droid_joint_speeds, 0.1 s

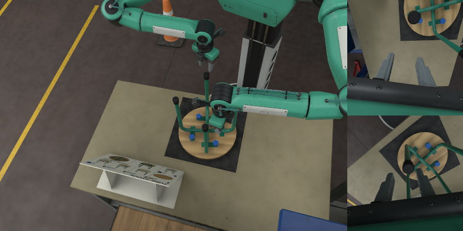R joints 72 33 -105 138 -119 85 -64, 305 -97 397, 0 0 -100, 14 99 0, 42. L joints 75 33 -88 104 77 -86 -14, 549 113 430, -1 0 -100, -100 -10 1, 42. Torso joints 920. Base. Camera 1001 336 1431, -35 -35 -87, -55 83 -12

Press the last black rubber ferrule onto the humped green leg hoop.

[0.08, 0.09, 0.07, 0.38, 0.10, 0.15, 0.23, 0.62, 0.00, 0.00, 0.00, 0.00, 0.00, 0.00, 0.00, 0.62, 0.000, 0.000, 0.000, 0.00]
